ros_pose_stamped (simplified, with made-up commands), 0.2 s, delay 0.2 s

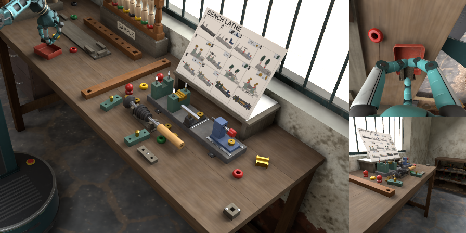R -132 424 76, 0 0 -100, -29 -96 0, 28, tips 0 -6 149, 6 3 150, -46 27 152. Base. Camera 1542 -316 1093, -56 54 -64, 65 76 7
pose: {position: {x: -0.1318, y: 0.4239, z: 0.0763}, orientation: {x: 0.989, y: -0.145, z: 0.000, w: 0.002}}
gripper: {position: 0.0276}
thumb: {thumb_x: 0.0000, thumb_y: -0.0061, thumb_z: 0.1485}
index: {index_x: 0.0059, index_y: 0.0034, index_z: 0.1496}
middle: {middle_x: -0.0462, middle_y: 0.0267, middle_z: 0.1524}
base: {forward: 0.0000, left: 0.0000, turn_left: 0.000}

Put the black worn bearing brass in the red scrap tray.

pose: {position: {x: -0.1320, y: 0.4175, z: 0.0544}, orientation: {x: 0.988, y: -0.153, z: -0.006, w: 0.014}}
gripper: {position: 0.0127}
thumb: {thumb_x: 0.0000, thumb_y: 0.0111, thumb_z: 0.1369}
index: {index_x: -0.0199, index_y: -0.0115, index_z: 0.1277}
middle: {middle_x: -0.0093, middle_y: 0.0047, middle_z: 0.1405}
base: {forward: 0.0001, left: 0.0000, turn_left: 0.000}
